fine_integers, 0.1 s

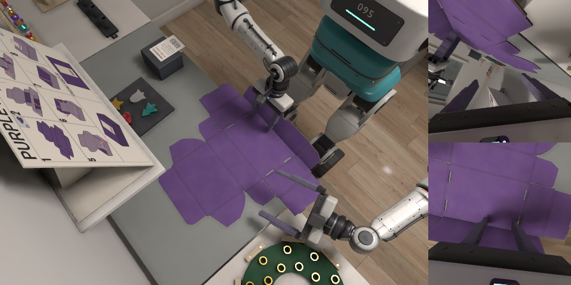R 422 -44 823, 13 0 -99, 0 -100 0, 69. L 607 176 904, 28 -93 -23, 75 36 -55, 124. Base. Camera 880 244 1767, -26 -32 -91, -76 64 0
42176,-4432,82303,31327,26,2117,6909,60730,17550,90379,6609,18989,-12909,12407,0,0,0

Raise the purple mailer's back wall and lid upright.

41825,-4521,82023,31336,32,1956,6909,63125,17346,89586,6102,19359,-13165,12407,12,-5,0
